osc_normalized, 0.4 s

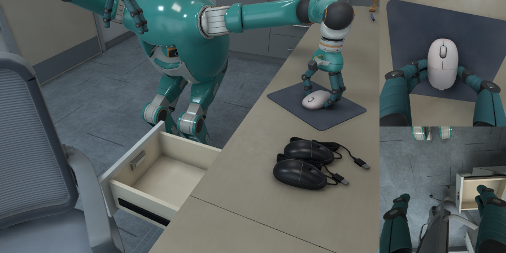R 434 67 437, 0 0 -100, 0 100 0, 126, tips 0 -75 146, 12 74 147, -12 74 147. L 310 669 250, 7 -2 -100, -44 -90 -2, 53, tips 0 35 145, 12 -35 147, -12 -35 147. Camera 1180 753 740, -69 -43 -58, -49 87 -6

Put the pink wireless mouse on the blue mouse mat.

[0.000, 0.000, 0.000, 0.000, 0.000, 0.000, -1.00, 0.000, 0.000, 0.000, 0.000, 0.000, 0.000, 0.000, 0.000, 0.000, 0.000, 0.001, -0.015, 0.000, 0.000, 0.000, 0.40, 0.000, 0.000, 0.000, 0.000, 0.000, 0.000, 0.000, 0.000, 0.000]
